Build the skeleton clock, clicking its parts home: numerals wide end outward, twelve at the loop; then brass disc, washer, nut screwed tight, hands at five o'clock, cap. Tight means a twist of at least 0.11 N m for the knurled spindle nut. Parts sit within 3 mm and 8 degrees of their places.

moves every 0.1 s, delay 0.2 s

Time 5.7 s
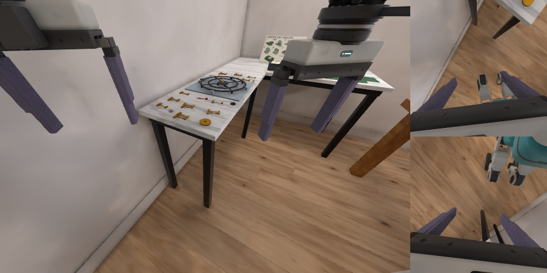C539 R547549312500600500402500479128e605484264 L446539306500600500598500521128e399485248 E488539

hold
E509505
E528515
E546524
E548526
E533518
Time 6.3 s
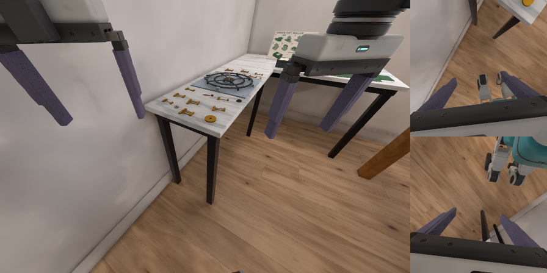C542 R555548307500600500401500489128e608483254 L453538311500600500599500512128e402484258 E493542

hold
hold
hold
hold
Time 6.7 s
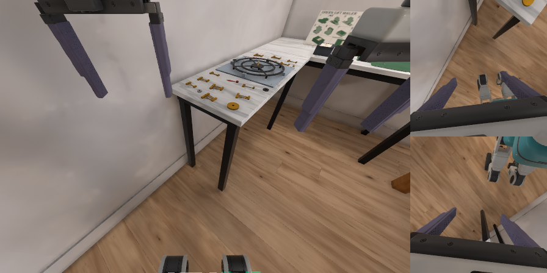C546 R563547301500600500400500500128e610482243 L463537317500600500600500500128e406483269 E500546

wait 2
B500500499
B501500494
B501500484
B502500474
L501500500 B503500465
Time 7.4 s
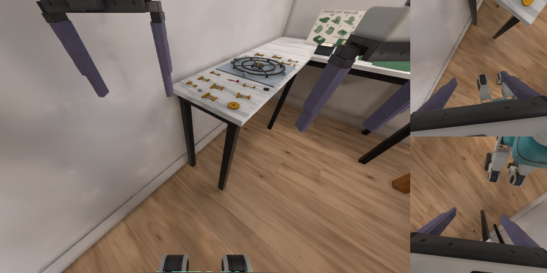C546 R564547301500600500400500500128e611482242 L463537317500600500600500500128e406483270 E500546

R501500500 B504500457
B505500449
L501500500 B506500441
B506499435
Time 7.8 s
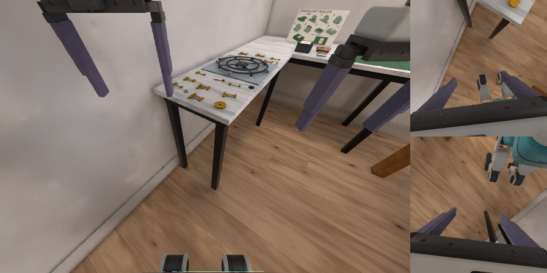C546 R564547301500600500400500500128e611482240 L463537317500600500600500500128e407483272 E500546

R500500499 B506499430
R501500499 B507500426
B507500423
B507499422
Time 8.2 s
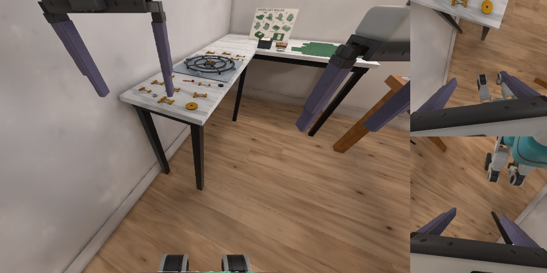C546 R564547301500600500400500500128e611482242 L463537317500600500600500500128e406483270 E500546

B507499422
B507500423
L500500500 B507500425
B507500428
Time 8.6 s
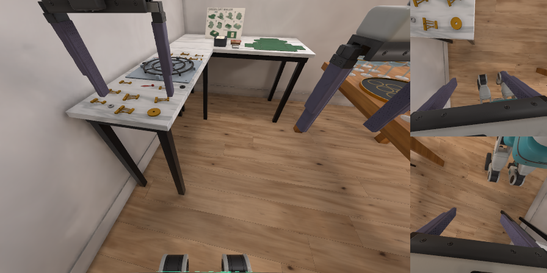C546 R564547301500600500400500500128e612482239 L463537317500600500600500500128e408483273 E500546

B506499432
B506499438
B505500445
R499500500 L499500500 B504500452
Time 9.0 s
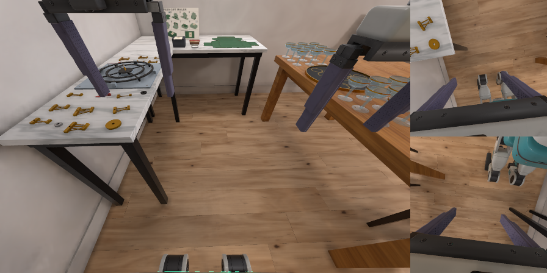C546 R564547301500600500400500500128e612482240 L463537317500600500600500500128e407482272 E500546

B504500461
B503500470
B502500479
R499500500 B501500488
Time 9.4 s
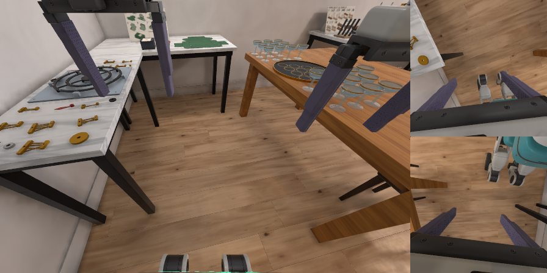C546 R564547301500600500400500500128e611482241 L463537317500600500600500500128e406483271 E500546

R499500501 L499500500 B501500496
B504500500
L499500500 B510500501
B516500500
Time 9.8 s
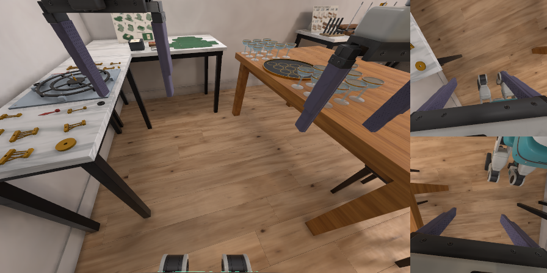C546 R564547301500600500400500500128e610482243 L463537317500600500600500500128e406483270 E500546

B521500500
B525500500
B530500500
B535500500
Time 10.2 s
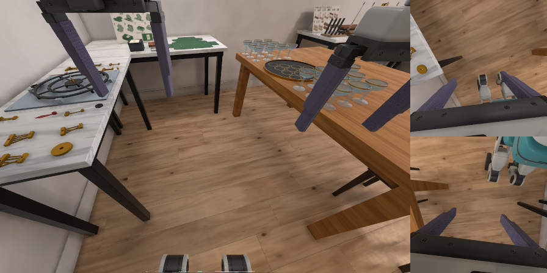C546 R564547301500600500400500500128e610482244 L463537317500600500600500500128e406483271 E500546

B540500500
B545500500
B549500500
B552500500
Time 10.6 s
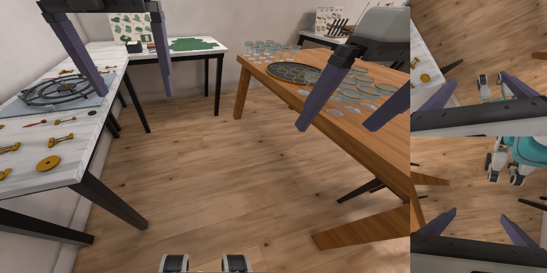C546 R564547301500600500400500500128e610482245 L463537317500600500600500500128e406483272 E500546

B555500500
B559500500
B562500500
B565500500
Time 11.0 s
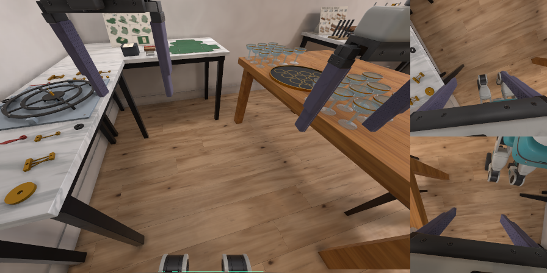C546 R564547301500600500400500500128e610482242 L463537317500600500600500500128e406483270 E500546

B567500499
B569500499
B570500500
B571500500
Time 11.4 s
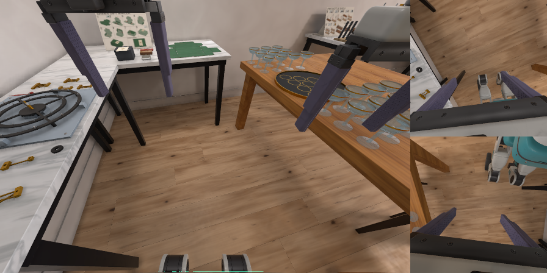C546 R564547301500600500400500500128e610482246 L463537317500600500600500500128e406483274 E500546

B572500500
B573500500
B573500500
B572500500
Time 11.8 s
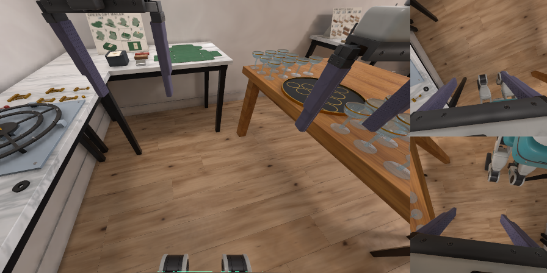C546 R564547301500600500400500500128e610482242 L463537317500600500600500500128e406483270 E500546

B571500500
B570500500
B568500500
B566500500
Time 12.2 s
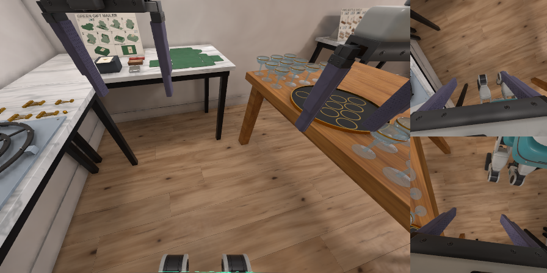C546 R564547301500600500400500500128e610482246 L463537317500600500600500500128e406483273 E500546

B564500500
B561500500
B558500500
B555500500
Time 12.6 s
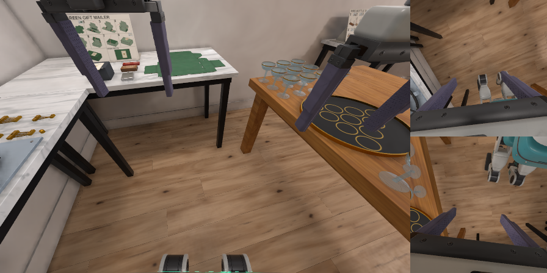C546 R564547301500600500400500500128e610482242 L463537317500600500600500500128e406483270 E500546

B551500500
B547500500
B543500500
B539500500
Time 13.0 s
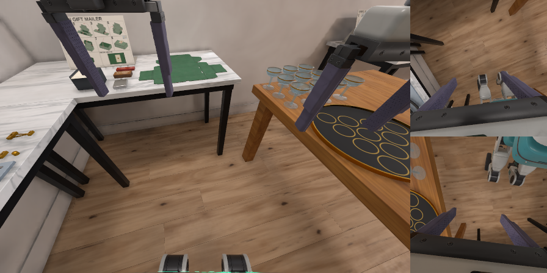C546 R564547301500600500400500500128e610482242 L463537317500600500600500500128e406483269 E500546

B534500500
B529500500
B524500500
B519500500
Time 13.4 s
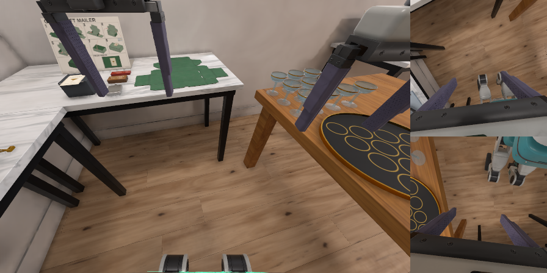C546 R564547301500600500400500500128e610482244 L463537317500600500600500500128e406483271 E500546

B514500500
B508500500
hold
B501500503
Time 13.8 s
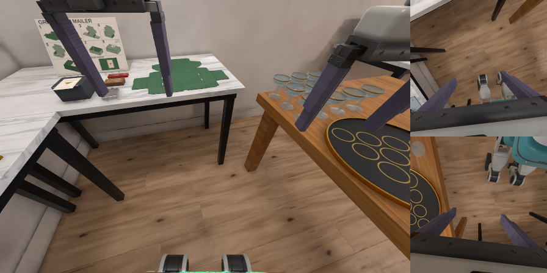C546 R564547301500600500400500500128e610482242 L463537317500600500600500500128e406483269 E500546

B503500508
B505500514
B506500520
B508500526
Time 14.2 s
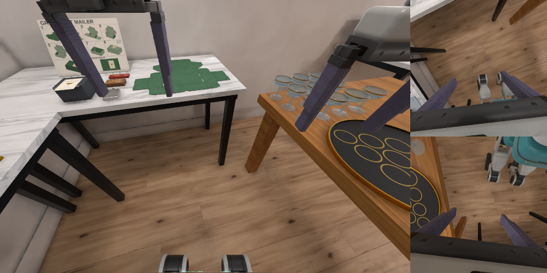C546 R564547301500600500400500500128e610482244 L463537317500600500600500500128e405483269 E500546

B510500532
R499500501 B511500538
L499500500 B512501543
B514501548
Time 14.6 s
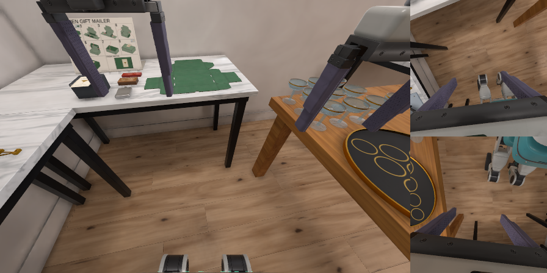C546 R564547301500600500400500500128e610482245 L463537317500600500600500500128e405483269 E500546

B516501552
B517500557
B518501561
B519501565
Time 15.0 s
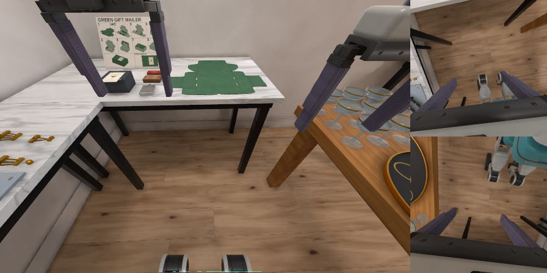C546 R563547301500600500400500500128e609482246 L462537317500600500600500500128e404483268 E500546

B520501569
B521501572
B522502574
L499500500 B523502577
